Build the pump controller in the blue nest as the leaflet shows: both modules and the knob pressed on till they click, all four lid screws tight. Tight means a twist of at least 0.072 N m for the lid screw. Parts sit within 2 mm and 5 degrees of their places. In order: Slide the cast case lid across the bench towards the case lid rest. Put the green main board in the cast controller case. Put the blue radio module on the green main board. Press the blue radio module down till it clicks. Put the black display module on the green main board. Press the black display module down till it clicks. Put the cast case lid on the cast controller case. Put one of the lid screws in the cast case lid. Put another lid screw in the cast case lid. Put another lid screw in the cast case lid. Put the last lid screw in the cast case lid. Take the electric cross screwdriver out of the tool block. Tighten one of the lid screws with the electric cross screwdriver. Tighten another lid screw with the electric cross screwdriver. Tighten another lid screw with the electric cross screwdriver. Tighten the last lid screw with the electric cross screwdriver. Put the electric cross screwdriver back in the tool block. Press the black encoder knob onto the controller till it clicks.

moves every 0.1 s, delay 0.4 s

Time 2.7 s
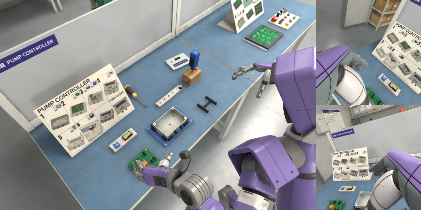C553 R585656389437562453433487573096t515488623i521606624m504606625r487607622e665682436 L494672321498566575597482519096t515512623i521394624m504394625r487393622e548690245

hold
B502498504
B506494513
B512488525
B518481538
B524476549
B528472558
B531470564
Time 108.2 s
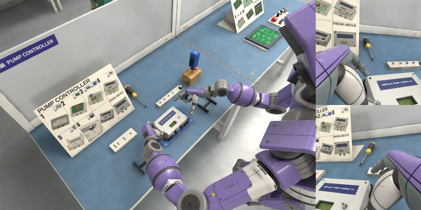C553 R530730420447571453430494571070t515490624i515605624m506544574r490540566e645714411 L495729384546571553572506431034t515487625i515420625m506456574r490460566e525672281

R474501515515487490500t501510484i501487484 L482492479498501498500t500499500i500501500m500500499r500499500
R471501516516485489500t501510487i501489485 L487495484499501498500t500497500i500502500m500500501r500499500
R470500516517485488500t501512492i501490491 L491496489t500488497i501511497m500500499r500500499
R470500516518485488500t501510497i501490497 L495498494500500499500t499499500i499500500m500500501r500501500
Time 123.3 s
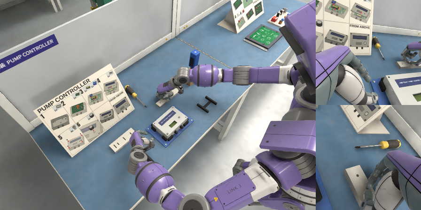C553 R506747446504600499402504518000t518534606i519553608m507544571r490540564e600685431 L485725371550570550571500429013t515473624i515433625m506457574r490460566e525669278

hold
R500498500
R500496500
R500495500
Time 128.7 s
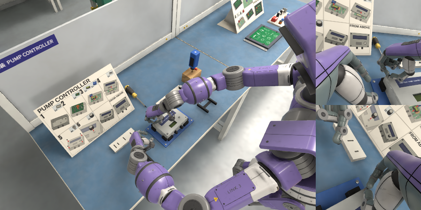C553 R491737398504600499402504517000t517535606i519554609m507544568r490541561e584675418 L485725371550570550571500429013t515473624i515433625m506457575r490460566e525669278

Ri500502500
Rt500498500i500503500
Rt500497500i499504500
Rt500494501i499508499m500500503r500499502
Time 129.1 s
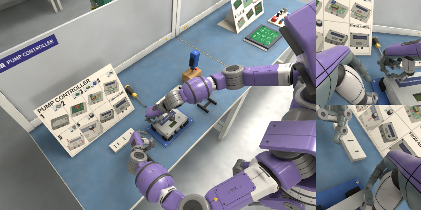C553 R491738398503600499402504517000t517535606i519554608m507544568r490541561e584674419 L485725370550570550571500429013t515473624i515433625m506457574r490460566e525669278

Rt500496500m500500504r500499504
Rt500499500m500500502
Rm500500503r500500503
hold
hold
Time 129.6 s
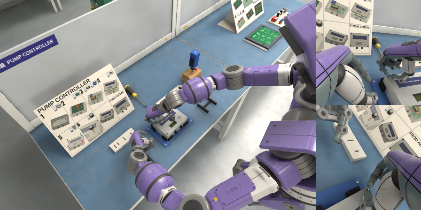C553 R491738398503600499402504517007t517530607i518561608m507543570r490541562e584675419 L485725371550570550571500429013t515473624i515433625m506457574r490460566e525669278

R500499500m500500501 L501500501
R500494500 L504500504
R500488501e500491507 L508500508
R502486505e501490511 L513500512
R504486511 L517500517
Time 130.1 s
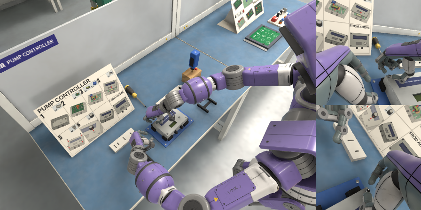C553 R491738398503600499402504517008t517530606i518564608m507543573r490540566e584675419 L485725371550570550571500429013t515473624i515433625m506457574r490460566e525669278

R509493521 L523500523
R512497532 L528499528
R515501540 L529500528e494494509
R517502544 L528499528
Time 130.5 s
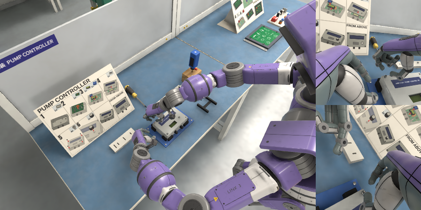C553 R492733400503600499402503517008t517530606i518564608m507543574r490540566e585671423 L489725375550570550571500429013t515473624i515433625m506457575r490460566e525669278

R518503547 L524499524
R518503545e522497524 L519500518
R519502547e521495523 L513500513
R518502547e521496520 L509500509
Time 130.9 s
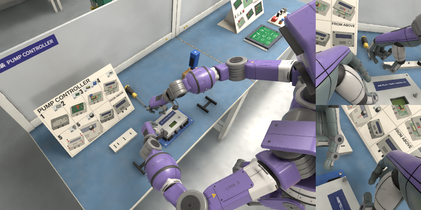C553 R497732414503600500402503517008t517530606i518564608m507543574r490540566e592671434 L501725386550570550571500429013t515473624i515433625m506457575r490460566e523667282

R517503545
R517505542
R513512532500501500500
R508519520 L500500500
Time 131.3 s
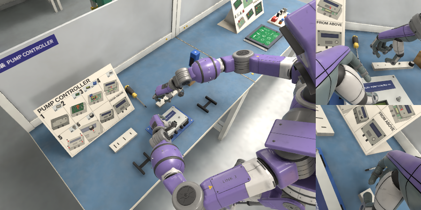C553 R505733434503600499402503517008t517530606i518564608m507543574r490540566e602670443 L508724394550570550571500429013t515473624i515433625m506457575r490460566e521665286

R503518509
R501513503
R500507500
hold
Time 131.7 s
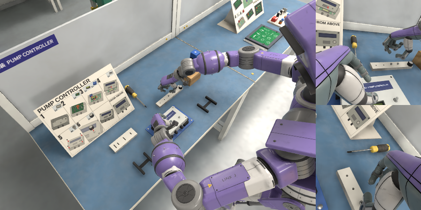C553 R511737450503600499402504518008t517530606i518564608m507543574r490540566e607672446 L509724394550570550571500429013t515473624i515433625m506457575r490460566e521665286

R500500500
hold
R500501500
R500504500
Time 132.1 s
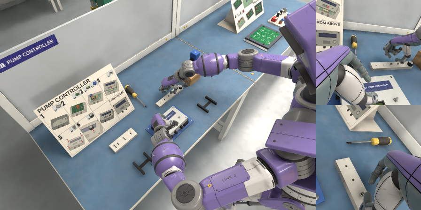C553 R512742452503600499402504518008t517530606i518564608m507543574r490540566e606673445 L509724394550570550571500429013t515473624i515433625m506457575r490460566e521665286

R500507500
R500509501
R500508501
R500507500
R500506499
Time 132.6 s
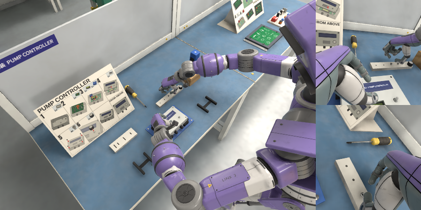C553 R512743452503600499402504518008t517530606i518564608m507543574r490540566e606674445 L509724394550570550571500429013t515473624i515433625m506457575r490460566e521665286

R500505499
R500504500
hold
hold
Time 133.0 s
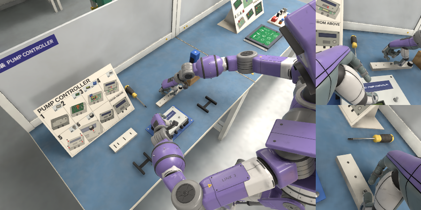C553 R512746452503600499402503518008t517530606i518564608m507543574r490540566e605675443 L509724394550570550571500429013t515473624i515433625m506457575r490460566e521665286

R500500500t500503500i500498500
Rt500505500i500495500
hold
Ri500495500
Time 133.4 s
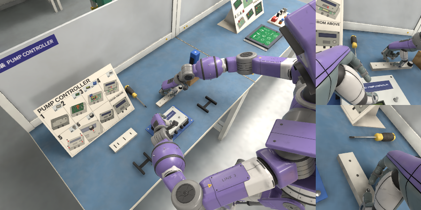C553 R512747452503600499402504518008t517530606i518564608m507543574r490540566e605676443 L509724394550570550571500429013t515473624i515433625m506457575r490460566e521665286

Ri500495500
Rt500501500i501495500
Rt500502500i501495500
Rt500501500i500497500
Rt500501499i500498499r500500499
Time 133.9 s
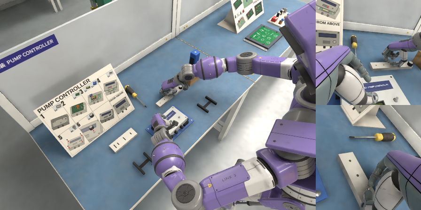C553 R512747452503600499402503518001t517535606i518558608m507543574r490540566e605676443 L509724394550570550571500429013t515473624i515433625m506457575r490460566e521665286

Rt500502498i500498498m500500497r500500497
Rt501503498i501496498
Rt501504498m500500497r500500497
Rm500500497r500500497
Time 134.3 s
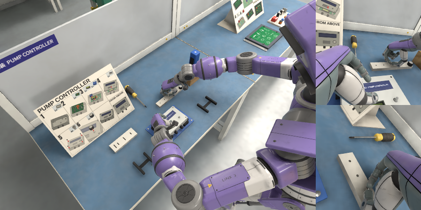C553 R512747452503600499402503518000t517535607i519555608m507543574r490540566e605676443 L509724394550570550571500429013t515473624i515433625m506457575r490460566e521665286

Rt500503499i500497499m500500497
Ri500498499r500501498
hold
hold
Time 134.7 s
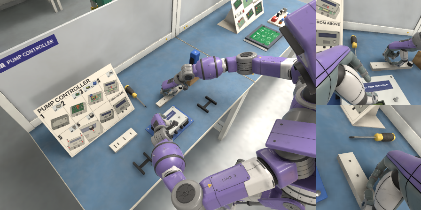C553 R512747452503600499402503518000t517535606i519554608m507543571r490540562e605676443 L509724394550570550571500429013t515473624i515433625m506457575r490460566e521665286

R500498500
R500496500
R500494501
R500494500
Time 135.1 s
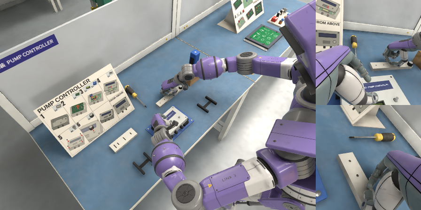C553 R512747452503600499402503518000t517535606i519554608m507543568r490541560e605676443 L509724394550570550571500429013t515473624i515433625m506457575r490460566e521665286

R500491500
R500487500
R500479500e502488508
R500474499e503485510
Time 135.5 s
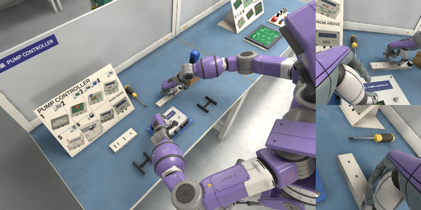C553 R512746452503600499402503518000t517535607i519554608m507543568r490541560e606675444 L509724394550570550571500429013t515473624i515433625m506457575r490460566e521665286

R501473493
R503477484
R504484471
R506495461
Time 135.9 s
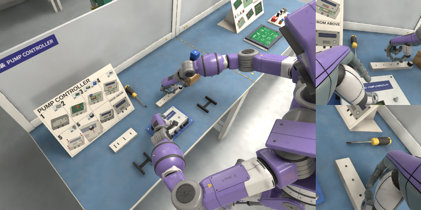C553 R512738452503600500402503518000t517535607i519554608m507543568r490541560e607670447 L509724394550570550571500429013t515473624i515433625m506457575r490460566e521665286

R507500456500499499500
R506501457
R505504465
R504508473
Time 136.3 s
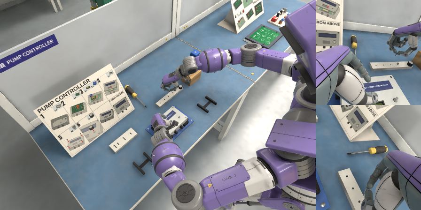C553 R514730443503600500402503518000t517535607i519554608m507543568r490541560e609669449 L509724394550570550571500429013t515473624i515433625m506457575r490460566e521665286

R502510486
R501511494
hold
R500503500
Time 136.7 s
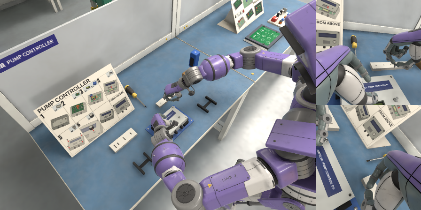C553 R516731426504600500402504517000t517535607i519554608m507543568r490541560e609673447 L509724394550570550571500429013t515473624i515433625m506457575r490460566e521665286

hold
hold
R500501500
R500502501
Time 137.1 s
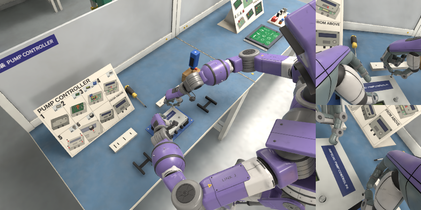C553 R516734424504600500402504517000t517535607i519554608m507543568r490541560e609674446 L509724394550570550571500429013t515473624i515433625m506457575r490460566e521665286

R500503501
hold
R500501500
R500501500500500501500
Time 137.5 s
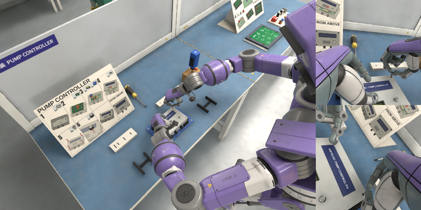C553 R516735424504600500402504517000t517535607i519554608m507543568r490541560e609675446 L509724394550570550571500429013t515473624i515433625m506457575r490460566e521665286

hold
hold
R500500500
R500501500
